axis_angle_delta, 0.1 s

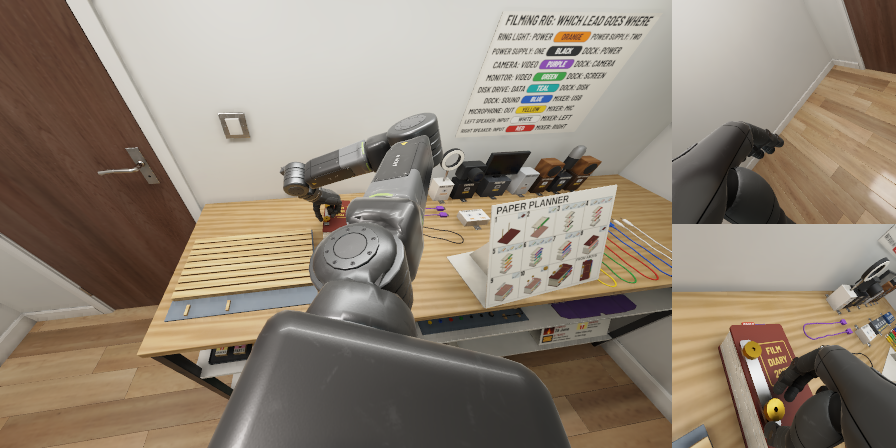R 171 -647 97, -1 1 -100, -61 -79 0, 29, tips 15 24 125, 24 69 125, 6 69 125, -10 40 66, -22 39 59. L 271 340 515, 0 0 -100, -100 0 0, 96, tips 15 12 123, 21 -106 124, 4 -106 125, -13 -107 122, -28 -104 102. Base. Head -77 44. Camera 12 -81 621, 15 -70 -69, -97 -22 1

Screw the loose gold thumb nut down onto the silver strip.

right position: 0.0 0.1 0.0; rotation: 0.01 -0.02 1.00 26.5; gripper: 3.0; thumb: -0.1 0.0 0.0; index: 0.0 0.0 0.0; middle: 0.0 0.0 0.0; ring: 0.0 0.0 -0.1; little: 0.0 0.0 -0.1
left position: 0.0 0.0 0.0
base: 0.0 0.0 0.0
